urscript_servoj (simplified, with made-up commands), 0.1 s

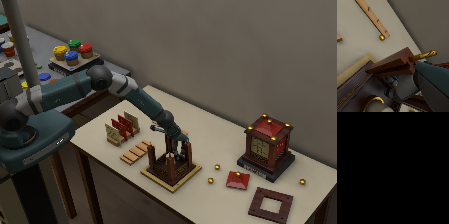R joints -61 72 72 13 -30, 371 547 51, 18 -30 -94, 8 95 -29, 17, tips 15 31 124, 24 62 125, 6 63 125. Torso joints 753. Base. Camera 1358 -516 1361, -57 58 -59, 75 66 -7
servoj([-1.0602, 1.2527, 1.2595, 0.2332, -0.5201])
rq_move(211)
set_thumb([0.015, 0.031, 0.124])
set_index([0.024, 0.062, 0.125])
set_middle([0.006, 0.063, 0.125])
set_torso([0.753])
set_base([0.000, 0.000, 0.0000])

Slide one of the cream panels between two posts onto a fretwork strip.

servoj([-1.0603, 1.2370, 1.2706, 0.2373, -0.5200])
rq_move(212)
set_index([0.024, 0.063, 0.126])
set_middle([0.006, 0.062, 0.125])
set_base([0.000, 0.000, -0.0001])
